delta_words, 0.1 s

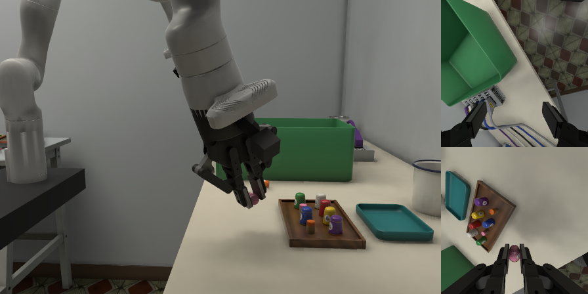R 41 160 536, 31 90 29, -81 42 -42, 17. L -17 66 1046, 38 93 -1, -75 31 59, 85. Camera 232, 0 19 98, 100 0 0

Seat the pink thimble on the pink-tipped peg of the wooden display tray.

R right 10 away 8 tipnear 6 ccw 5 tipright 9 close 6 L right 0
